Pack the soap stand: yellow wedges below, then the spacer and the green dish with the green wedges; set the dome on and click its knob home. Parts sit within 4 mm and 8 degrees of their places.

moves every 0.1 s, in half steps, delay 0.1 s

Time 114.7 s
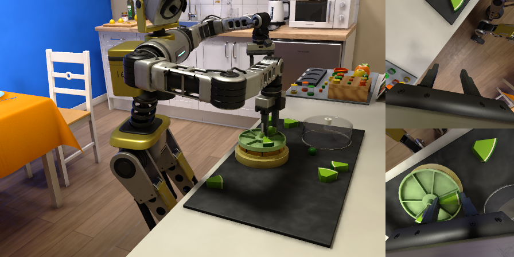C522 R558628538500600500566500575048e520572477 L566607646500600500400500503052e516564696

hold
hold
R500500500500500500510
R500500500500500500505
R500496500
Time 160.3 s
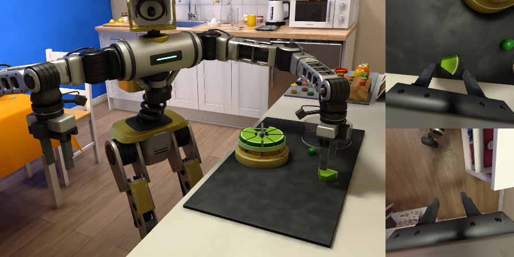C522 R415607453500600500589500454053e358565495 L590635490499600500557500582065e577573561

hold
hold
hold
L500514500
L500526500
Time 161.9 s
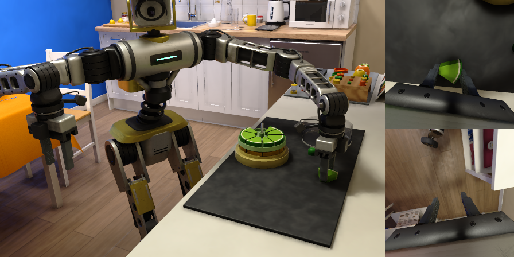C522 R415607453500600500589500454053e358565495 L591643490500600500556500583047e576577560

L497452502500498500500
L490422513500492500500
L482400526500484500500
L467396546500476500500
L451406564501472502500
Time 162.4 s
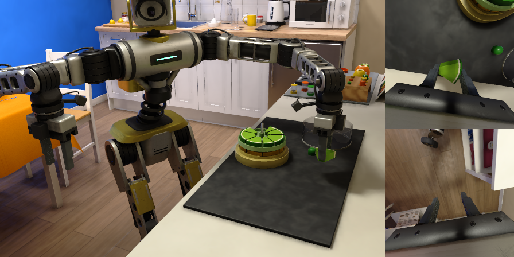C522 R415607453500600500589500454053e358565495 L587622496501600499547500588047e581567568

L440422579501472502500
L432438588501472502500
L427454595501470502500e519480579
L423468600501470502500e512480574
L422482601501472502500
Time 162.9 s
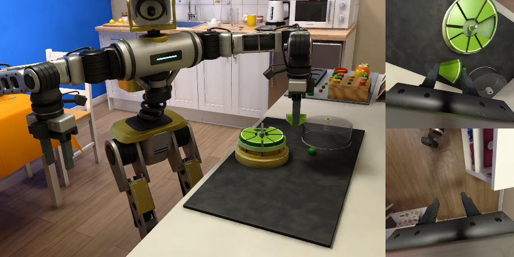C522 R416607453500600500589500454053e358565495 L568606519501600499522501598047e586561589

L422494601501472502500
L427508595502476503500
L435526583502482503500
L456550552
L480564520501496502500
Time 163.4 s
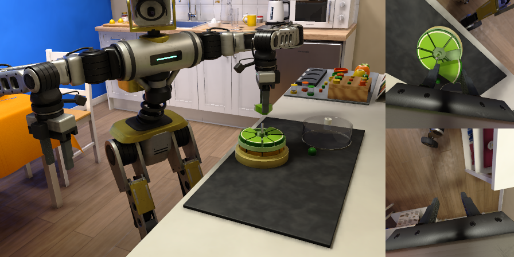C522 R415607453500600500589500454053e358565495 L551611541500600499504501600047e587563604

L494562502
L499548498
L499528498
L499512498
L500504500
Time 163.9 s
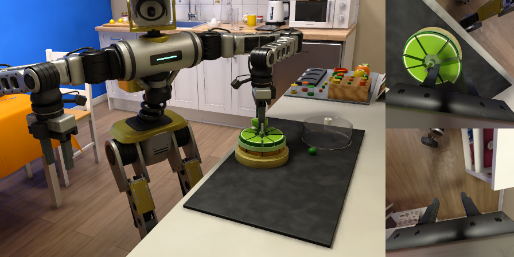C522 R416607453500600500589500454053e358565495 L550622541500600500503500600047e587567604

L500502500
hold
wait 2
L500508500
L501516502
L501520502
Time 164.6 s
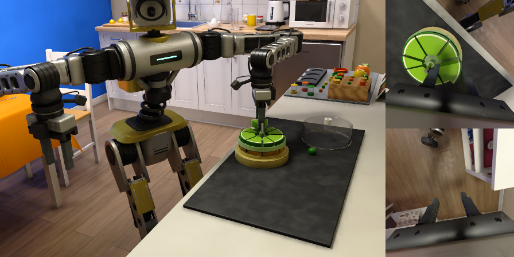C522 R415607453500600500589500454053e358565495 L550623541500600500503500600047e587568604

L502518499
L500516497
L500514500
L500510500
L500506500e499492496
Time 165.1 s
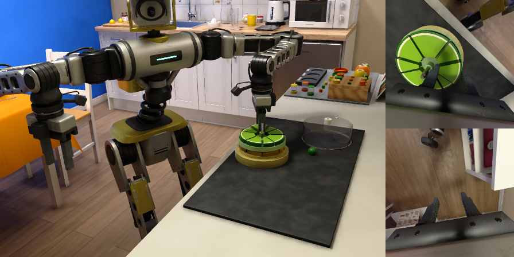C522 R415607453500600500589500454053e358565495 L551628541500600500503500600047e587570604

L500504500e500494500
hold
hold
hold
L500500500500500500510
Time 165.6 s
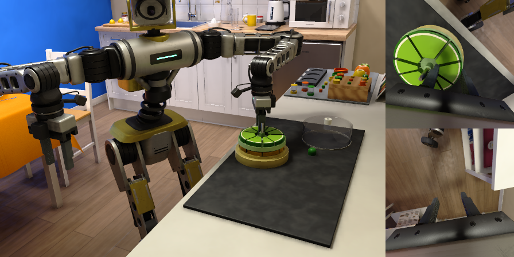C522 R415607453500600500589500454053e358564495 L551628541500600500503500600047e587569604

L500500500500500500505
hold
hold
L500496500
L501478502
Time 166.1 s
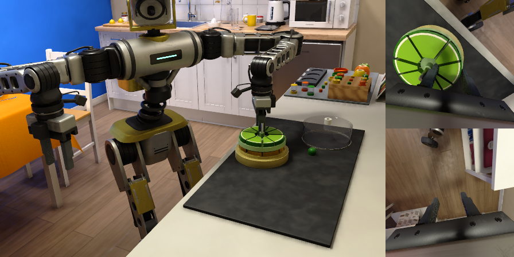C522 R415607453500600500589500454053e358564495 L551628541500600500503500600052e587569604

L509456505500502500500
L538438513500510500500
L572434520500516500495
L601446526500520500500
L616462526502524499493
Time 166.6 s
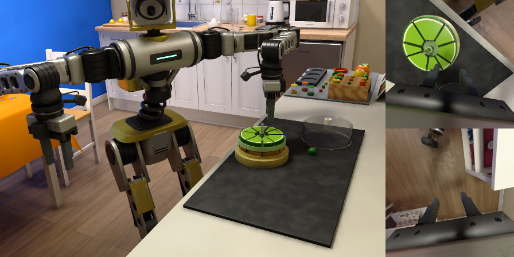C522 R415607453500600500589500454053e358564495 L565614545500600499514501599047e585564615

L625478527502526499500
L626488526500526500500
L628498527500526500500
L625510527502526499500
L612524524500522497500
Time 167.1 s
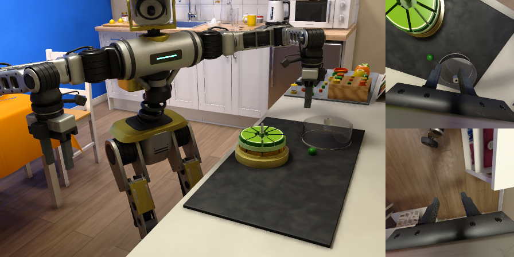C522 R415607453500600500589500454053e358564495 L598611553499600500537501593040e583565623

L592534517500514497500
L556540510500508497500
L521540501
L503530500
L500516500
